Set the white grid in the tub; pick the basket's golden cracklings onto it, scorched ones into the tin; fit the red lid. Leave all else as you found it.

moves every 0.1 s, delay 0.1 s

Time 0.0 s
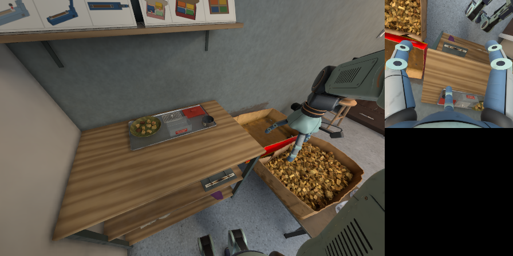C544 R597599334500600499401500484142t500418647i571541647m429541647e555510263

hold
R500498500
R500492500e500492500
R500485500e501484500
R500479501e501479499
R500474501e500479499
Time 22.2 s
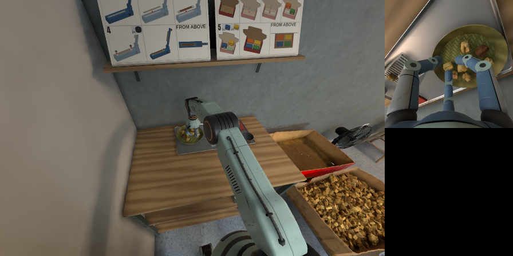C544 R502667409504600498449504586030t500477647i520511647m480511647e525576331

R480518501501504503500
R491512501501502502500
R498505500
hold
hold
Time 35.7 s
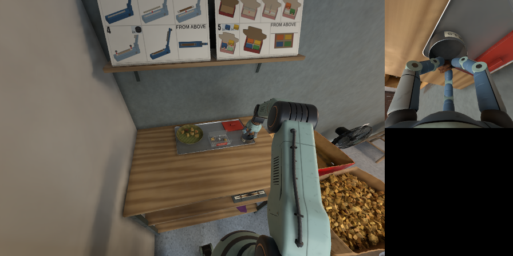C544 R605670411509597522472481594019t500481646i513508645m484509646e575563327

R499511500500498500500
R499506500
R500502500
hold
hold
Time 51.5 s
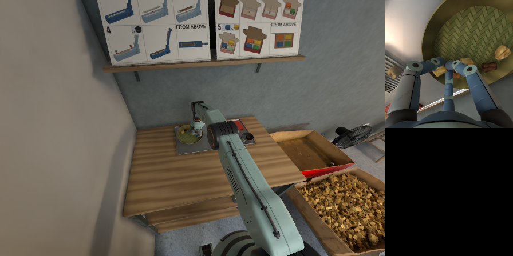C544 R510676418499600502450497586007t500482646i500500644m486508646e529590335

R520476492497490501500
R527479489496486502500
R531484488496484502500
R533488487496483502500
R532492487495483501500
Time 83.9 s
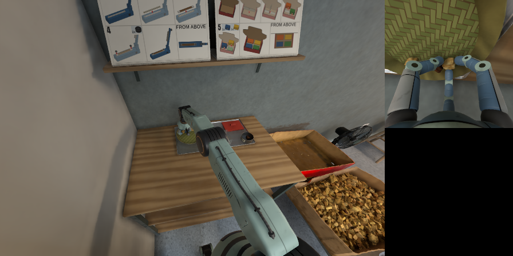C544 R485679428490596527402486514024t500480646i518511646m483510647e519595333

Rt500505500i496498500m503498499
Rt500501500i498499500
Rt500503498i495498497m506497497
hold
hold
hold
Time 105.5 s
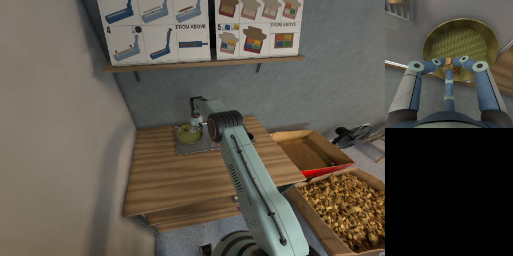C544 R509665418498599511400498503018t500483646i515508645m485509646e528574332

R549496485489516498500
R549495486489516498500
R551496485490516497500i495498498m505495497
R551496485490516497500
R551498485490515498500
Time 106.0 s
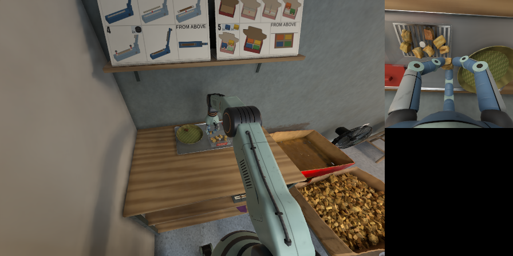C544 R537662409502600492406505533018t500483646i515508645m485509646e541570333

R546502486492513498500
R537507489494510498500
R524507492496507499500
R510504497
hold
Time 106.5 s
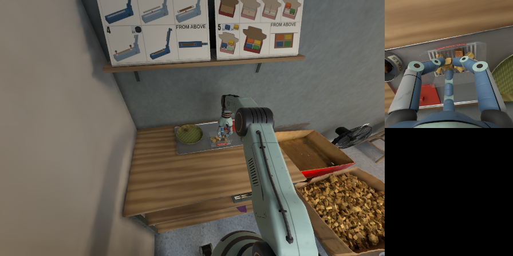C544 R556664403501598480414511550018t500483646i514508645m485509646e552572334

hold
hold
hold
R499513500499501499500
R499525500499502498500
R500526500500502498500i496497498
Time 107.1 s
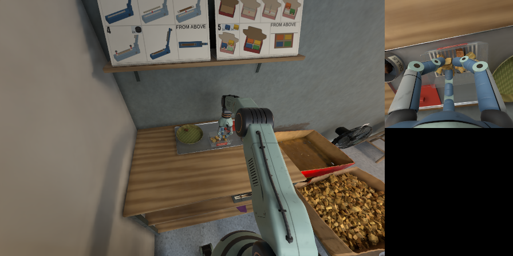C544 R556666403502598479414512550018t500483646i514508645m485509646e552574335

R500519500500501498500
R500510499
R500503500
hold
hold
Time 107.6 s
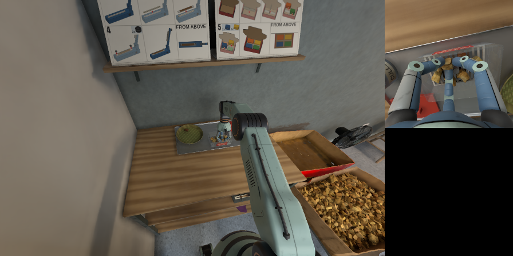C544 R556675403504598479416515552018t500483646i515508645m485509646e551579336

Rt500504498i497498499m504496498
R500499500t500501499i499499499m501499499
R500498500t500499500i501501500m499501500
R499495500t500497500i503502500m497502500
R494485502501500500500t500495500i504503500m496502500
R487476505502499500500t500493500i505503500m494503500
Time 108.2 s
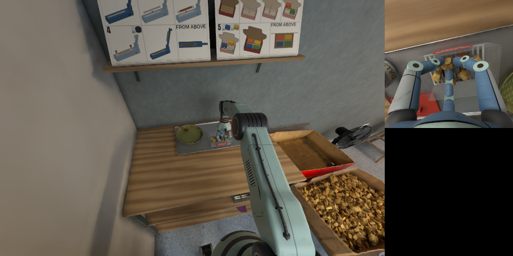C544 R556673403504598479416515552022t500481646i516509646m484510646e551579336

R474476511505497501500t500495500i505503501
R463483516508495502500
R457490519510494503500
R454496520511493503500
R454500520511493503500
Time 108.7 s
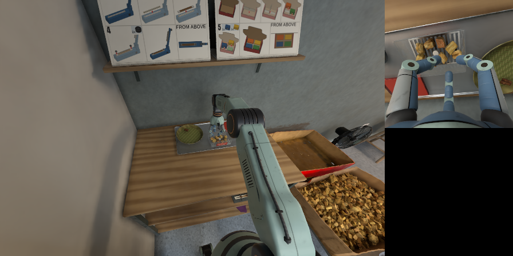C544 R541663410503600490412507547035t500474646i522512646m478513646e544573334

R453501520512492503500
R455502520512492503500
R455502520512493503500
R454503520512493503500
R455504520511493503500
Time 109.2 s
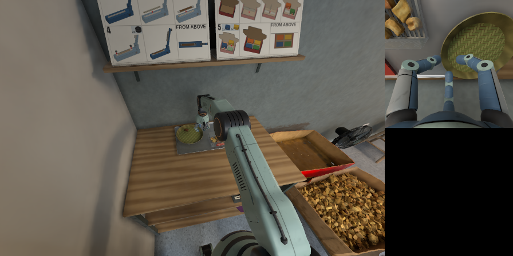C544 R515664422498599512406494534035t500474646i522512646m478513646e532575333

R456508520511493503500
R458512519511494503500
R468517514509495503500
R481519509506496502500
R491513505
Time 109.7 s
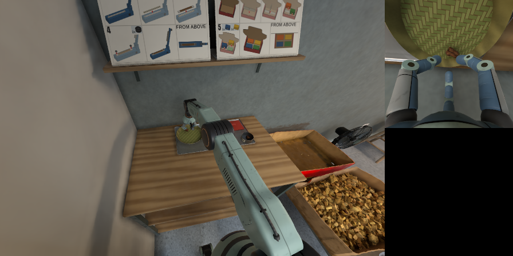C544 R493669433491595530403484520035t500474646i522512646m478513646e523588333

hold
hold
R500500500
R500502500t500497500i503502500m497501500
R501508501
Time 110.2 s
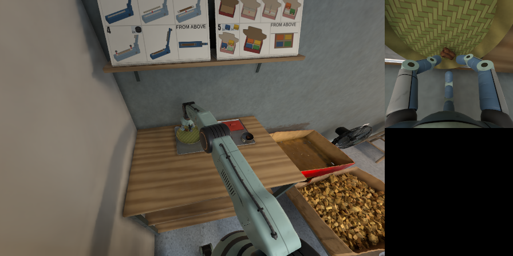C544 R490673434489594532403483518035t500474646i522512646m478513646e522591334

R501514501m498501500
R501515501501500500500
R500512501
R500507500
hold
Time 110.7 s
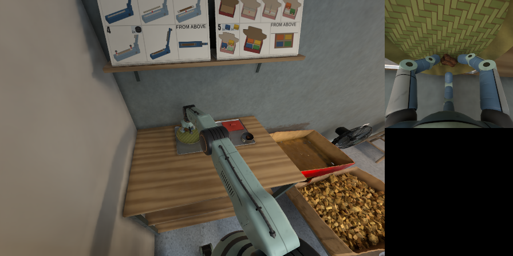C544 R490678434489594533403483518041t500471646i525514646m475514646e522596334

hold
R500501500t500504501i496498500m504498500
R500500500
Rt500504500i496498500m504498500
Rt500505500i496497500m504498500
Rt500505500i496497500m504498500
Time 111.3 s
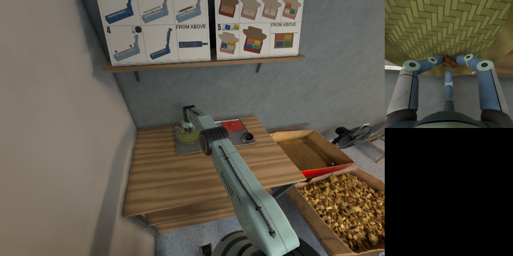C544 R490679434490594533403483518033t500476647i521513646m479512646e522596334

Rt500505500i496497500m504498500
Rt500505500i496498500m504498500
Rt500505500i496498500m504498500
Rt500505500i496498500m504497500
Rt500502499i497499499m502499499
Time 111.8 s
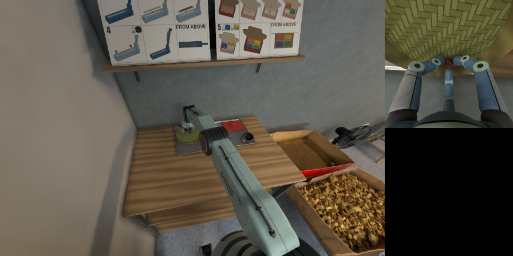C544 R490679434489594533403483518020t500483647i516509647m484510647e522596334

Rt500504497i493496496m506496496
R500500500t500505497i492495496m507496496
R500499500
R500498500i494496497m506497497
R500497500
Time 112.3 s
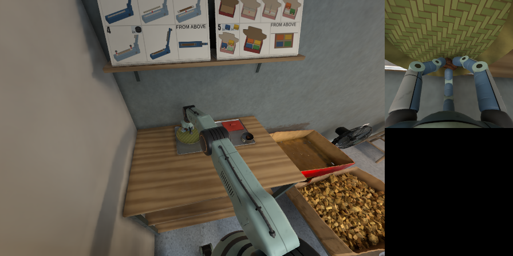C544 R490679434489594533403483518018t500484646i515508646m485508646e522596334

R500496500m506498497
R501493500
R503488499
R513480497499500500500
R524476495497500500500
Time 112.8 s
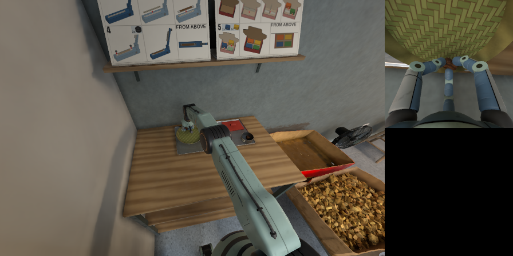C544 R491675434489594533403483518017t500484646i515508647m485509646e522592334

R537478492496500500500
R547485490496500500500
R551491489495500500500i493497496
R553494489495500500500
R552497489495500500500
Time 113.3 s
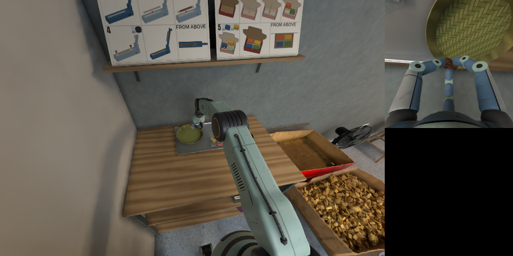C544 R512665429489596527403483519017t500484646i515508646m485509646e533574333

R552497489494500499500
R552498489494500499500
R552497489494500500500
R551498488494500500500
R552498489494500500500
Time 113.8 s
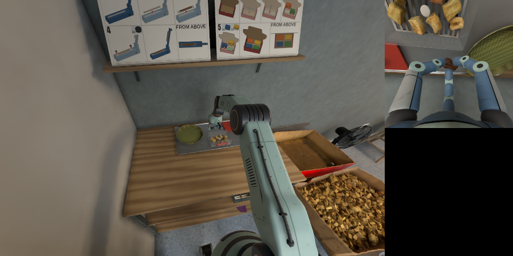C544 R540664422489598517403485521017t500485646i515509646m485509646e548567332

R552498489494500500500
R552497489494500500500
R552498489495500500500
R552498489495500500500
R552498489494500499500
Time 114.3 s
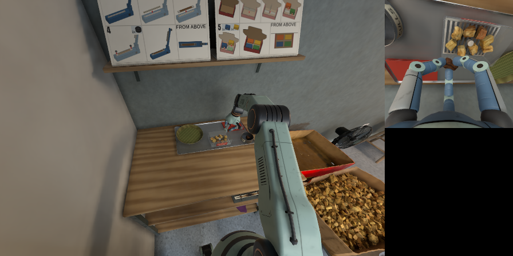C544 R569662416488599507403487522017t500485646i515509646m485509646e563568332

R551499489495500499500
R552503489495500500500
R550507489495500500500
R538515492
R523518495498500500500
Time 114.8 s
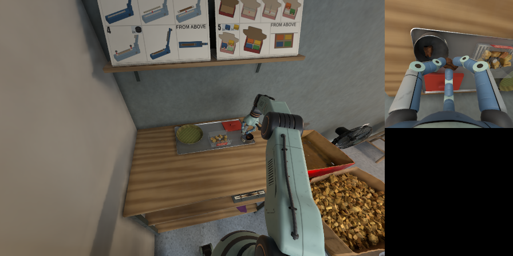C544 R598663409488599497403489523017t500485646i515509646m485509646e578577332

R511512498
hold
R499500500500500499500
R499500500
hold
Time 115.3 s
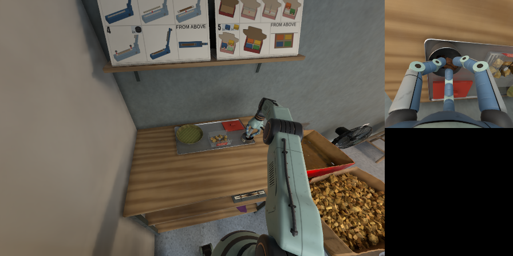C544 R604668407488599495403490523017t500485646i515509646m485509646e581584332

R500501500500501500500
R501506500499503499500
R502510500499506498500
R502511500500506498500
R502509500500505498500
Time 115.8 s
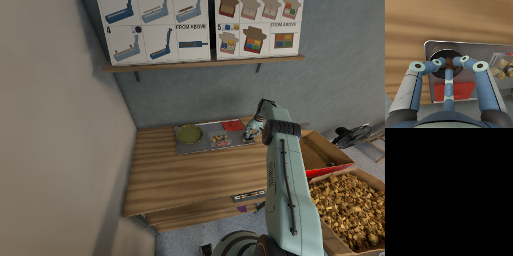C544 R604671407490599495404491528017t500485646i515509646m485509646e581585332

R501506500
hold
hold
hold
Rt500502499i496498499m503499499
R500499500t500501500i499500500m501500500
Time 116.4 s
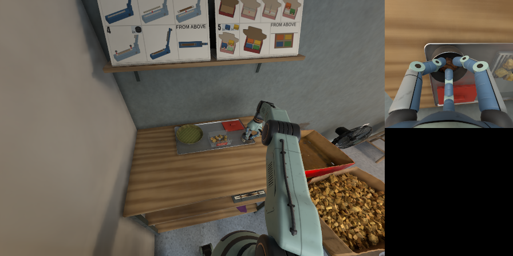C544 R605673407491599495406493532017t500485646i515509646m485509646e581586332

R500497500t500498500i502501500m498501500
R499495500t500496500i503502500m496502500
R494485502500501500500t500496500
R485476505500502500500t500496500i502501500m498501500
R471476508501505500500t500497500
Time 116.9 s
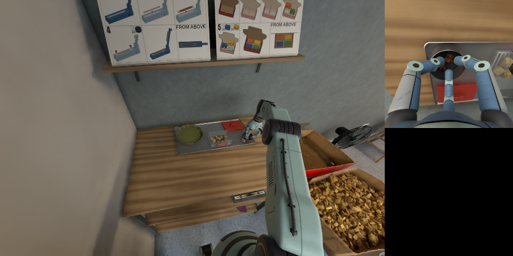C544 R604670407491599495406493533025t500481646i518510646m482511646e580584332

R458483512503507500500
R451491514503508500500
R449496515503509500500t500499500m499500500
R449500515504510500500i501501500
R450501515504510501500
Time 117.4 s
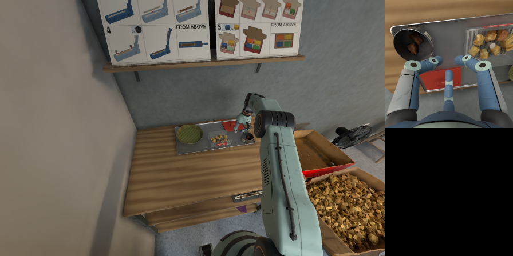C544 R582662415491600501411492545028t500478646i519511646m481511646e568574333

R450501515504510501500
R448502515504510500500
R448502514504510500500
R450502514504510500500
R449502515505510500500
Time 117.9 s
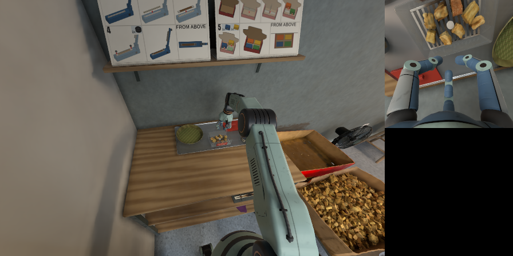C544 R554663423493599510421488560030t500477646i520512646m480511646e554573334

R449503515505510500500
R450507515504509501500
R452512514503508501500
R463517511503507500500
R477519507502505500500
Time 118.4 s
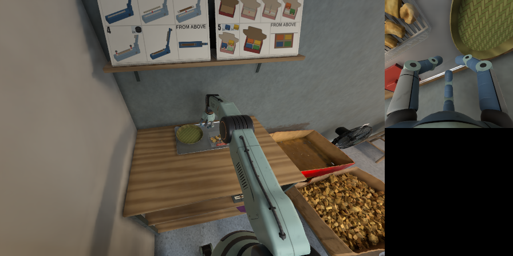C544 R526666432495598518433483572030t500477646i520512646m480511646e539584336

R489513504
R497505501501501500500
hold
hold
hold
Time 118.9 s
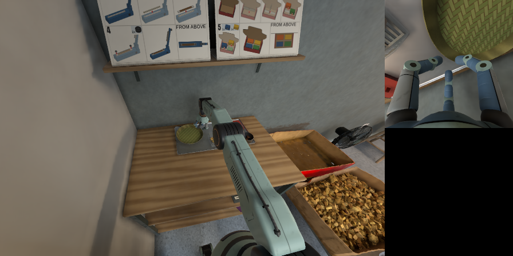C544 R520671434497598521437482575030t500477646i520512646m480511646e535592337

B500498500
B500493500
B500488500
B500484500
B500480500
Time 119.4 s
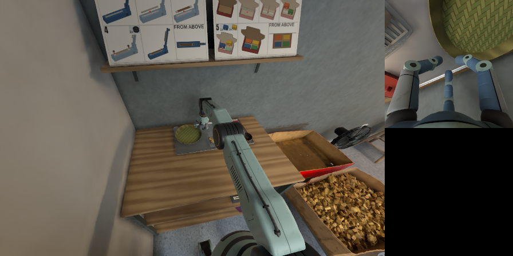C544 R520671434497598521437482575030t500477646i520512646m480511646e534592337

B500476500
B500473500
B500470500
B500468500
B500465500
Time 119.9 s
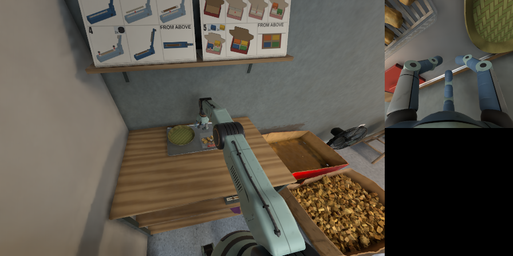C544 R520671434497598521437482575030t500477646i520512646m480511646e534592337

B500464499
B500464499
B500463500
B500463500
B500464500
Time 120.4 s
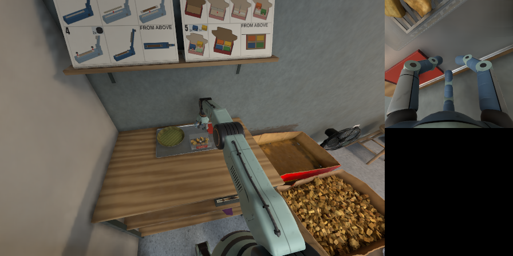C544 R520671434497598521437482575030t500477646i520512646m480511646e533592336

B500465500
B500469500
B500471500
B500474500
B500477500
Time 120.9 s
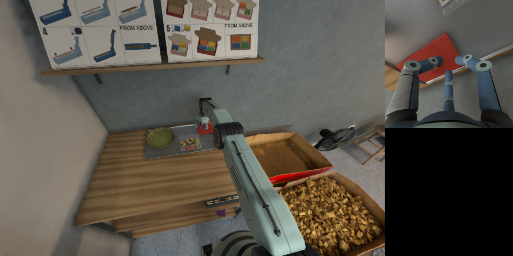C544 R520671434497598521437482575030t500477646i520512646m480511646e534592337

B500482500
B500486500
B500490500
B500494500
hold
